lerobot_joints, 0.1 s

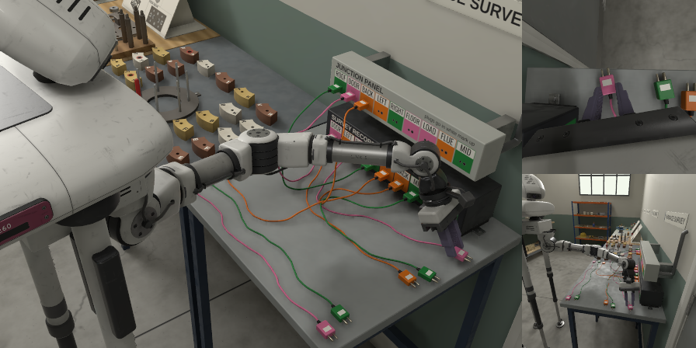R joints -9 81 82 67 -93 -67 30, 833 -373 29, 5 -50 -87, -100 -9 -1, 24. Torso joints 621. Base. Camera -122 -757 941, 54 58 -60, 73 -68 0
{"j1.pos": -9.0, "j2.pos": 81.5, "j3.pos": 81.8, "j4.pos": 67.3, "j5.pos": -93.1, "j6.pos": -67.4, "j7.pos": 30.0, "grip.pos": 22, "t1.pos": 620.9, "forward.pos": 0.0, "left.pos": 0.0, "turn_left.pos": 0.0}

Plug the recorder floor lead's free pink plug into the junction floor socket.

{"j1.pos": -12.2, "j2.pos": 84.5, "j3.pos": 82.7, "j4.pos": 72.8, "j5.pos": -92.6, "j6.pos": -66.9, "j7.pos": 21.2, "grip.pos": 0, "t1.pos": 620.7, "forward.pos": 0.2, "left.pos": 0.0, "turn_left.pos": 0.0}
